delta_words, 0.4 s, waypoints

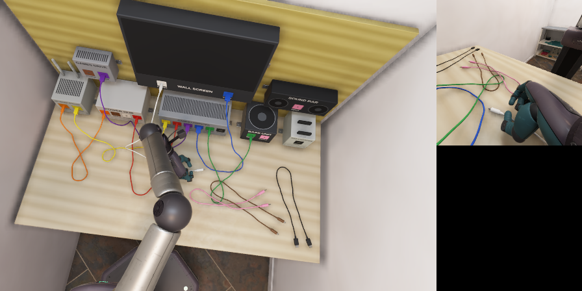R 13 1119 271, 54 84 12, 22 0 -98, 5, tips 18 32 106, 18 62 108, 6 44 74, -10 40 66, -21 39 60. Base. Camera 1158, 10 94 32, 99 -11 0

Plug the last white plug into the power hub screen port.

R right 32 down 40 away 7 cw 1 open 1t500500500i500499500m500500500r500500500l500500500 B500500500
